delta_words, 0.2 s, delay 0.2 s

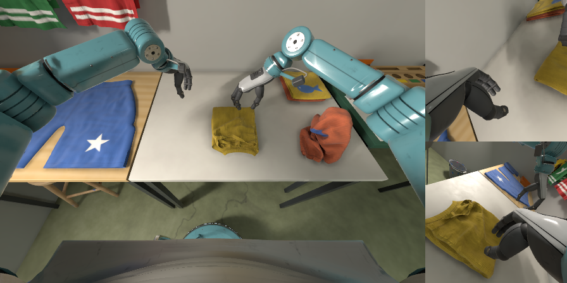R 125 374 398, 3 100 -4, -100 4 6, 35, tips 15 22 124, 21 72 125, 4 73 125. L -106 355 460, 3 100 -6, -29 -5 -95, 38, tips 15 -20 124, 21 -73 125, 4 -73 126. Base. Head 0 57. Camera 1242, 0 84 54, 100 0 0

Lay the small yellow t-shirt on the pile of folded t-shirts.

R right 8 down 1 away 11 tipnear 1 cw 17 open 3t500498501i500501500m500500500 L right 29 down 8 near 3 tipnear 1 ccw 1 tipright 1 open 1t500500500i500500500m500500500 E499500
